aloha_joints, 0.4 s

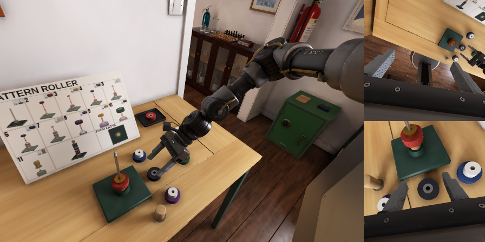R joints 71 48 -123 100 -1 2 -120, 487 -188 66, 25 70 -67, 94 -34 0, 69. L joints 136 8 -128 76 -74 51 150, 571 158 513, 0 0 -100, 0 -100 0, 110. Torso joints 843. Camera 205 89 582, 45 -64 -62, -76 -64 11
[2.372, 0.133, -2.238, 1.329, -1.290, 0.890, 2.618, 1.00, 1.239, 0.839, -2.144, 1.748, -0.023, 0.037, -2.086, 0.62, 0.843]

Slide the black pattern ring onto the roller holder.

[2.372, 0.134, -2.238, 1.330, -1.290, 0.889, 2.619, 1.00, 1.227, 0.853, -2.148, 1.734, -0.014, 0.058, -2.102, 0.62, 0.843]
